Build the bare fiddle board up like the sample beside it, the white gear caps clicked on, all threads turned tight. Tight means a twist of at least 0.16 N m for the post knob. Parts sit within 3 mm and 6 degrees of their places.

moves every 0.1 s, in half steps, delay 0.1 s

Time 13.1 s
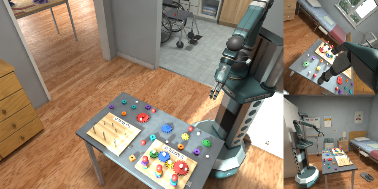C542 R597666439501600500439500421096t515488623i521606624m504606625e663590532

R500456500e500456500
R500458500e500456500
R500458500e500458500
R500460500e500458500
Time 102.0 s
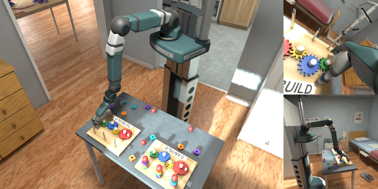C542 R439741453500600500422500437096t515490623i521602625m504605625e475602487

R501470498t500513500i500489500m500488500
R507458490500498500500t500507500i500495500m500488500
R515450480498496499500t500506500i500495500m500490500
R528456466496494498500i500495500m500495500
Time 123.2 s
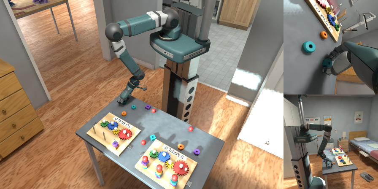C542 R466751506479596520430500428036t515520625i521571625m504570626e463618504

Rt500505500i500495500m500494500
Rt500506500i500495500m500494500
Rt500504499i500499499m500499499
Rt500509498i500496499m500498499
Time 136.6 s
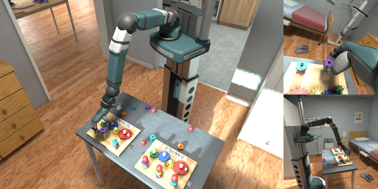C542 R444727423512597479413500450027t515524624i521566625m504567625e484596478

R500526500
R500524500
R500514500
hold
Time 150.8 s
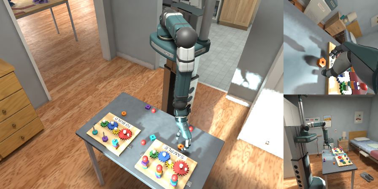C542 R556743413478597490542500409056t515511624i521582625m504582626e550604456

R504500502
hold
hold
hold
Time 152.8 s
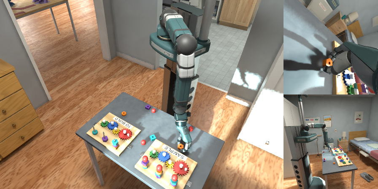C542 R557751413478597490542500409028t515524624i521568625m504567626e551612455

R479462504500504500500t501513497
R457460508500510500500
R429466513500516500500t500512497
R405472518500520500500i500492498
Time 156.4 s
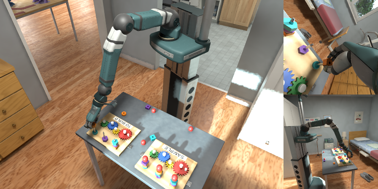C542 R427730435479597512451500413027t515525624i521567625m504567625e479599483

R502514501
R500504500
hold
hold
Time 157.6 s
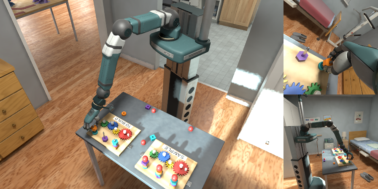C542 R426737435500600500425500434027t515525624i521567625m504567625e476606484

R498516504481532488500
R498518504483530488500
R499520502490518493500
R500518500
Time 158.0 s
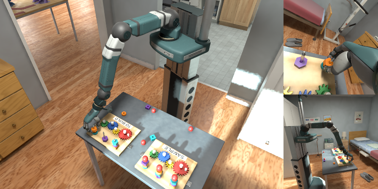C542 R426741435508599487412500452027t515525624i521567625m504567625e475609484

R500512500
R500504500500500500500
hold
hold
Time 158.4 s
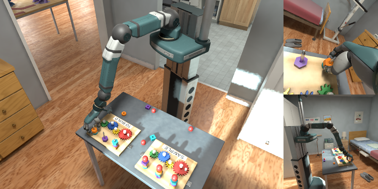C542 R426742435508599486412500453027t515525624i521567625m504567625e475612484

R501502498t501509498i499495499
Rt500503500i500498500m500498500
Rt500499500i500501500m500501500
R500500500t500497500i500503500m500503500
R500486500t500495500i500505500m500505500
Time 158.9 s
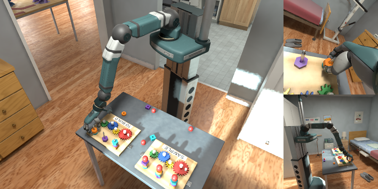C542 R426743435508599486412500452029t515523624i521568625m504567625e475612484

R502466501t500487500i500514500m500515500
R504442502t500490500i500511500m500513500
R507430505
R519436512502498501500m501502500
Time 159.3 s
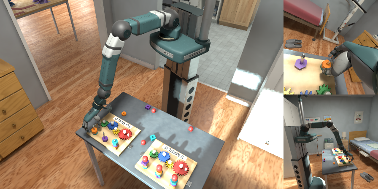C542 R427736435508599486412500452051t515513624i521579625m503580626e476606485

R535452524502496501500
R557472536504492502500
R571488546505490504500
R583504554507486505500
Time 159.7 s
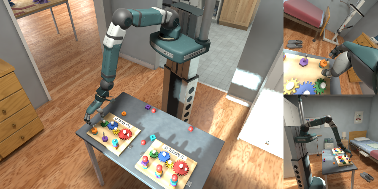C542 R433726440507599487413499450055t515511624i521581625m504582625e478593486

R590514559508484506500
R596522561508482506500
R596524561510480507500
R596526561510478507500
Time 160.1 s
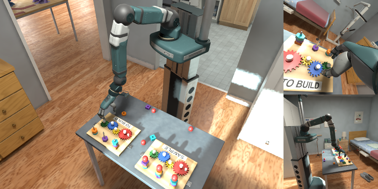C542 R451728453503600493420498441055t515511624i521581625m504582625e480589485

R594526560509478508500
R594526560509478508500
R596524561509478508500
R596524561509476508500
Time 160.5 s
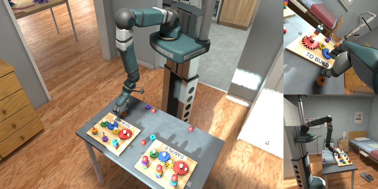C542 R471733467497600500430498428055t515511624i521581625m504582625e481593482

R595526563509476508500
R595526563508476508500
R596526561508476506500
R592524560507474505500
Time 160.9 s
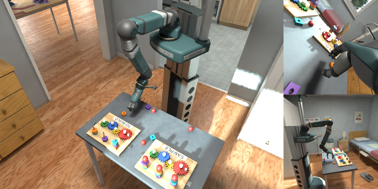C542 R490738480490599505444498417055t515511624i521581625m504582625e484605476

R583522554505476504500
R563516541503482503500
R541512526502490501500
R520506513500496500500
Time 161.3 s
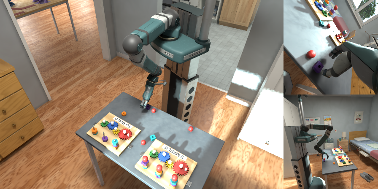C542 R507742492486599506458500409055t515511624i521581625m504582625e490621471

R507502505500498500500
R500500500
hold
hold
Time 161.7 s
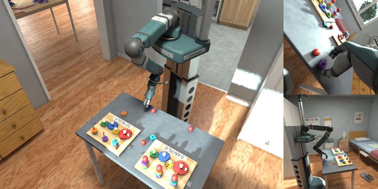C542 R509743493485599506460500408055t515511624i521581625m504582625e491624470

hold
R500514500t500506500i500495500m500495500
R500528500
R500534500i500495500m500495500
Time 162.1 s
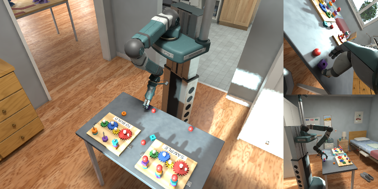C542 R509745493485599506460500408050t515514624i521579625m504579625e491625470

R501532498t500504500i500495500m500495500
R501524498t500504500i500496500m500495500
R500516500i500496500m500495500
Rt500504500i500496500m500495500
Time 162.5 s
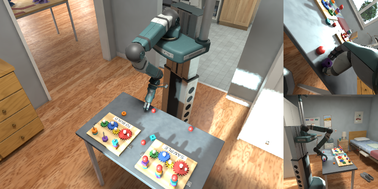C542 R509751493485599506460500408039t515519624i521573625m504573625e492630471

Rt500504500i500496500m500495500
Rt500504500i500496500m500495500
Rt500504500i500496500m500495500
Rt500504500i500496500m500495500
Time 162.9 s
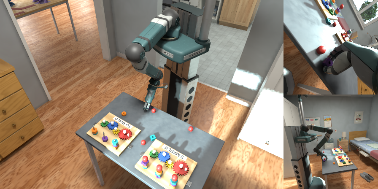C542 R509751493485599506460500408030t515523624i521569625m505567625e492631471

Rt500499500i500496500m500495500
Rt500503499i500499499m500499499
R500498500t501509498i500497499m500498498
R500486500t501515496i500495498m500498498
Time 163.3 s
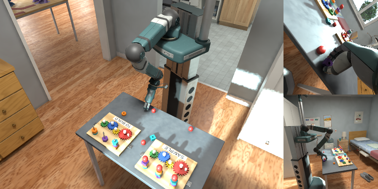C542 R509751493485599506460500408027t515523624i521566625m505564626e492631471

R494472498t501514497i500494499m500496499
R478462486500504500500i499493499
R460458472500508500500m500495498
R437460455500510500500t501511498i499492498
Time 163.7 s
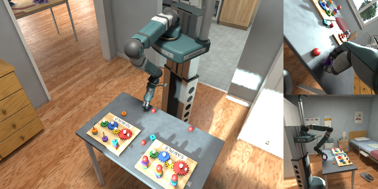C542 R506745491486599507459500409025t515526624i521567625m504565626e490625471

R417466444500512500500
R407472438500512500500
R405474437500510500500
R404474434500510500500
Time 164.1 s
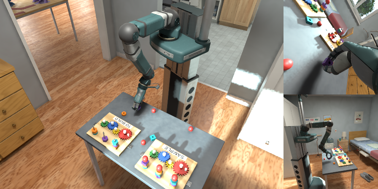C542 R489739479486599508451500413025t515525624i521566625m504565625e485607475

R404476434500508500500
R404476434500506500500
R405474437500506500500
R403474436499506502500
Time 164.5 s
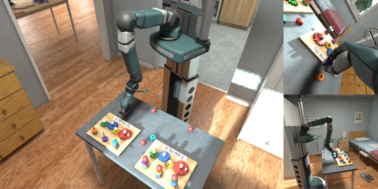C542 R470734465487599509447501415025t515525624i521566625m504565625e483594480

R403474436499506502500
R406474435
R406474435500504500500
R406476435500504500500
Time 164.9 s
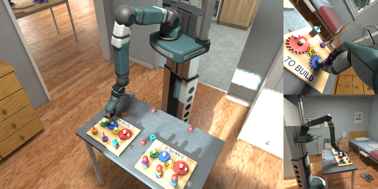C542 R450728451487599509444500417025t515525624i521566625m504565625e482589483

R407476438
R416480444499502502500
R429488452499502502500
R453502467
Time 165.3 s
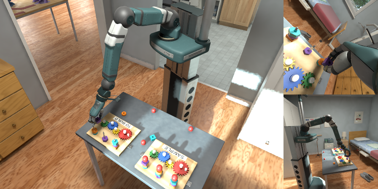C542 R432724439487599510442500419025t515525624i521566625m504565625e480591484

R475514483
R490512493
R498506499t500512497i500493498m500496499
hold
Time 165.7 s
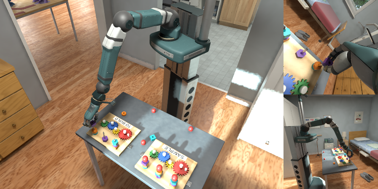C542 R427726435487599510442500419025t515525624i521566625m504565625e479596484

hold
R500504500
R500508500
R499516502
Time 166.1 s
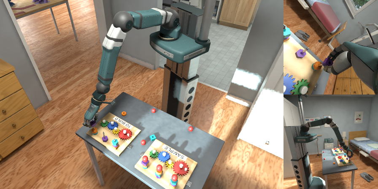C542 R427727435487599510442500419025t514525624i521566625m504565625e479596484

R499522502
R500526500
R500522500
R502516501
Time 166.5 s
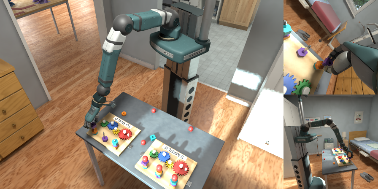C542 R427731435487599510442500419025t514525624i521566625m504565625e478600483

hold
hold
hold
R501514498504490506500
R503528499508480512500
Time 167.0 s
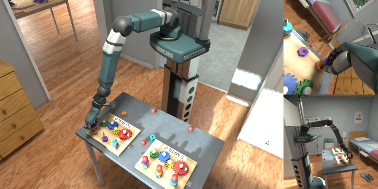C542 R427732435487599509442500419025t514525624i521566625m504565625e478602483

R503530499506484511500
R500520500
R500510500502498501500
R500502500
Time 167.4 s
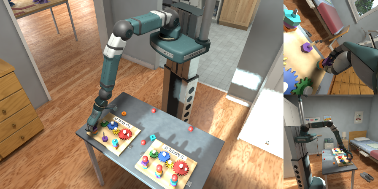C542 R427738435479597512450500414025t514525624i521566625m504565625e478607482

R500500500500500500500
hold
Rt501509498i500495499m500497499
R500502500t500503500i500498500m500499500
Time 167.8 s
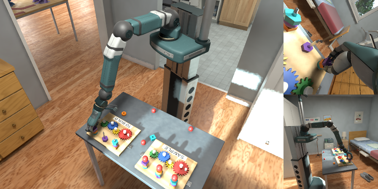C542 R427738435479597512450500413025t514525624i521566625m504565625e478607482

Rt500499500i500501500m500501500
Rt500497500i500503500m500503500
Rt500495500i500505500m500505500
R500486500t501487500i500513500m500514500
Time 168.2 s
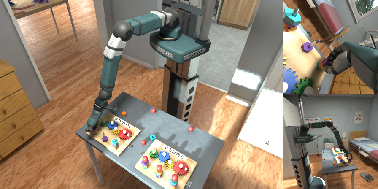C542 R427738435479597512450500413029t514523624i521568625m504567626e478607482

R502468501t501491500i500511500
R512454498500498500500
R523450497i500502500
R539458491500494500500
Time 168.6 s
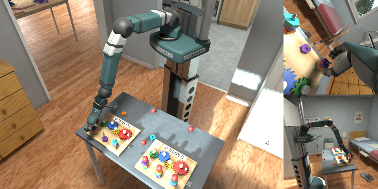C542 R428733435479597512450500413051t515514624i521580625m504580626e478602482

R558472488500492500500
R579488484501488498500m500499500
R596498481501486498500
R605510478499484497500
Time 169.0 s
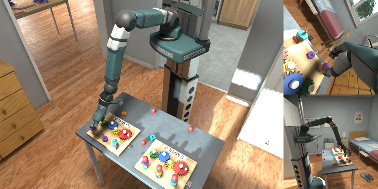C542 R439726433479597510456500410052t515513624i521580625m504581626e484593480

R611516476499482497500
R613522475499480497500
R613522475499480497500
R613522475499480497500
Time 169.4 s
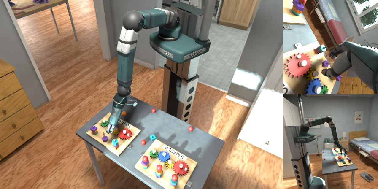C542 R461729428479597507467500405052t515513624i521580625m504580626e493592473

R613522477499480497500
R613522477499478497500
R611524476501478498500
R599530478501480498500
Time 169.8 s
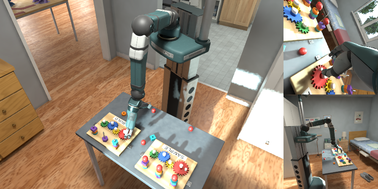C542 R484734424479598503482500402052t515513624i521580625m504580626e504595465

R582536483501484498500
R553538488498490499500
R527532494498494499500
R510518498
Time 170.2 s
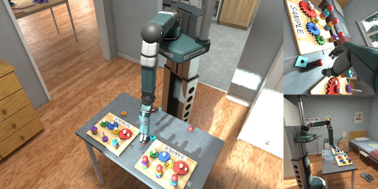C542 R501741420480598501494500400052t515513624i521580625m504580626e513601460

hold
R503500499
R502500501
R500502500t500505500i500495500m500494500
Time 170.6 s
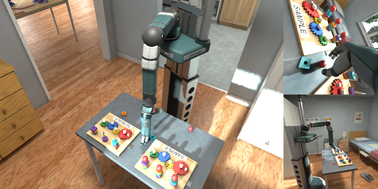C542 R502743420480598501495500400052t515513624i521580625m504580626e514603459

R500512500
R500524500t500505500i500495500m500494500
R500530500t500504500i500495500m500494500
R500528500t500504500i500495500m500494500
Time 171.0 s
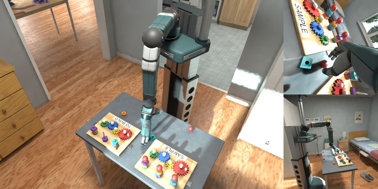C542 R502746420480598501495500400042t515517624i521575625m504574626e514606459

R500522500t500504500i500495500m500494500
R500514500t500504500i500495500m500494500
Rt500504500i500495500m500494500
Rt500504500i500495500m500494500
